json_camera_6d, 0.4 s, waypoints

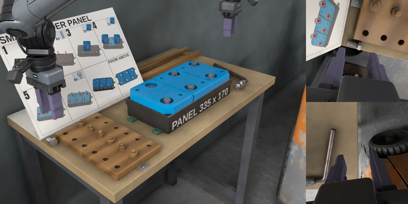R 303 -278 1318, 1 87 48, 54 -41 73, 40. L -265 23 865, 1 88 48, 79 29 -55, 39. Base. Camera 511, -1 -87 -48
{"right": {"position": [0.303, -0.278, 1.318], "rotation": [-0.843, -0.253, 0.475, 0.538, -0.413, 0.734], "gripper": 0.040}, "left": {"position": [-0.265, 0.023, 0.865], "rotation": [0.617, -0.385, 0.687, 0.787, 0.285, -0.547], "gripper": 0.039}, "base": [0.000, 0.000, 0.000]}

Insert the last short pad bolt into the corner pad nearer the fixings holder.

{"right": {"position": [0.304, -0.279, 1.319], "rotation": [-0.843, -0.252, 0.476, 0.538, -0.414, 0.734], "gripper": 0.040}, "left": {"position": [-0.275, 0.088, 0.888], "rotation": [0.646, -0.381, 0.661, 0.763, 0.302, -0.572], "gripper": 0.039}, "base": [0.000, 0.000, 0.000]}
